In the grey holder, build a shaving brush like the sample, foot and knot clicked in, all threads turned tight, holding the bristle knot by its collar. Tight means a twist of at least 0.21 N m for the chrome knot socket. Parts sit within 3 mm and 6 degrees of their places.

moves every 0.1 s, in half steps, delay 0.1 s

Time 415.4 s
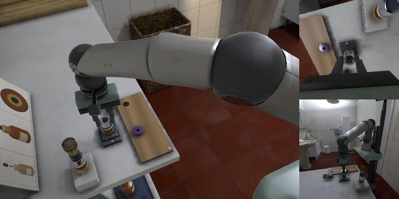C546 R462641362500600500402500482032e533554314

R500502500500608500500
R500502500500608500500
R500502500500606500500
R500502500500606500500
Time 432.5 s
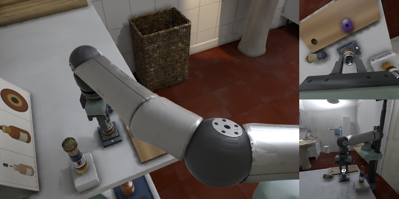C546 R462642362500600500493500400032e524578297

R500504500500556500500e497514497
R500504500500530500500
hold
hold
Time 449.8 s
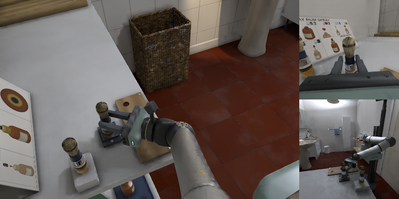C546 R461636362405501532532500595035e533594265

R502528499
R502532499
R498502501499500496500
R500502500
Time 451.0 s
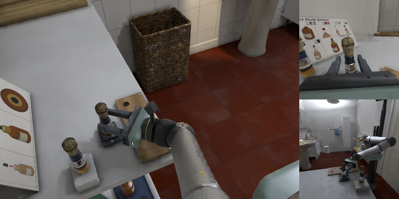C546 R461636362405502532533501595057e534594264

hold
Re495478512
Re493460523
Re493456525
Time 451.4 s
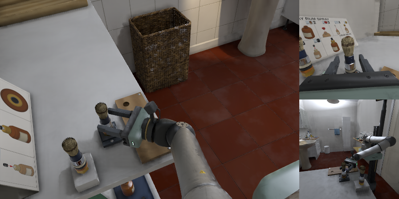C546 R461636362405503532532501595056e533592265

R513494496e500454519
R534486489e508456506
R547476483497500490500
R553468483493500477500e537406492
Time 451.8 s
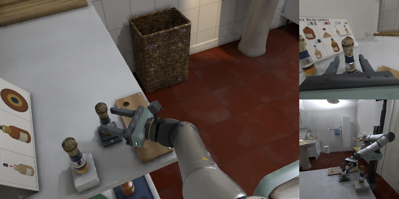C546 R466634361405504532532501595056e535578268

R544466488488500464500e552360517
R527468492484500457500e565348534
R518470492483498453500
R517470493484498449500e583372549
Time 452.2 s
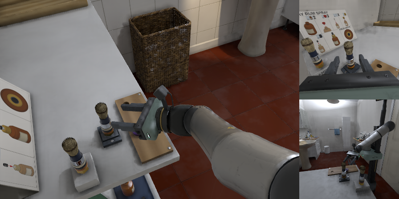C546 R474628358409529531533501594056e545555271

R518470496484500449500e589376570
R516476497487500458500e579398582
R512482498490500470500
R508486498495500477500
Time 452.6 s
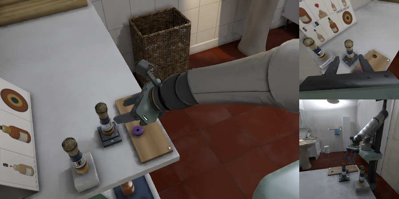C546 R477622357425562525533501595056e563529285

R508486498493498479500e538462559
R507486496494498481500
R505488496494500481500e515486520
R506492498495500485500e504496507
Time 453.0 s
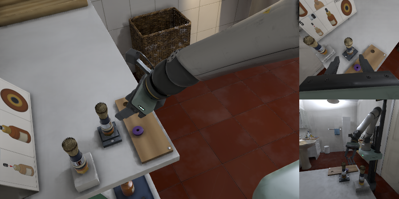C546 R479618356437575521532501595056e572520298

hold
hold
hold
hold
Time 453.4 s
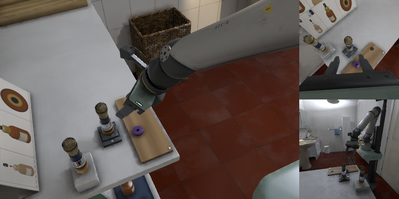C546 R480617356441579520533501595056e572520298

R500500500
hold
hold
hold
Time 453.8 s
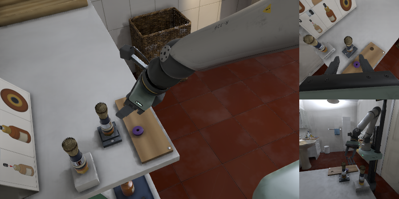C546 R480617356441579519532501595056e572520298

hold
hold
hold
hold
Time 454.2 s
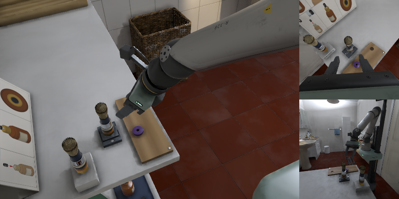C546 R480617356441579519532501595056e572520298

done
